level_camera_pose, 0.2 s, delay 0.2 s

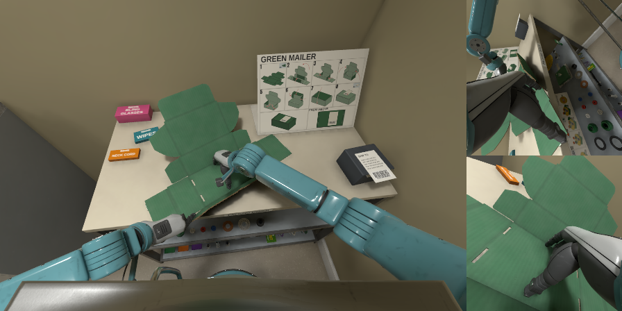R -43 609 356, -12 99 -7, -46 0 89, 66, tips 13 -9 124, 15 101 125, 6 44 74. L -177 594 171, -20 91 36, -89 -1 -45, 73, tips 15 12 123, 13 -109 122, 6 -44 74. Base. Head 0 54. Camera 623, 0 81 58, 100 0 0
R489652339488599493454500589066t500500500i500500500m500500500 L456648293480591536411499455073t500500500i500500500m500500500 B500500500 E500500

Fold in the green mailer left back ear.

R490656339488599493454500589052t507507502i500501500 L457651294478592533414498449074t500501499i503496499m500500501
